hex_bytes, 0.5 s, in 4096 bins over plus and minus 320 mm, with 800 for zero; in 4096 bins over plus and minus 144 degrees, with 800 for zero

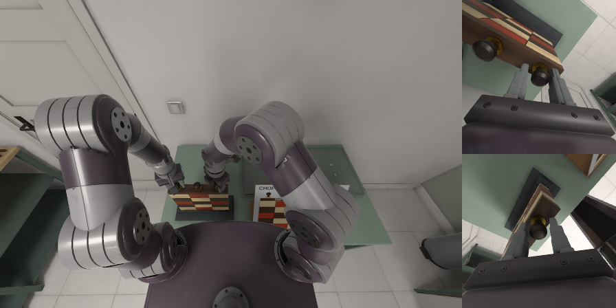R -55 645 300, -1 100 -1, 69 0 -73, 38. L -228 647 301, 1 100 2, -95 1 -33, 38. Base. Head 0 54. Camera 945, 0 81 58, 100 0 0

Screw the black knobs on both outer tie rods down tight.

7FD7FF80280480492FFFF8038047FF80780692AFFF800800800800800
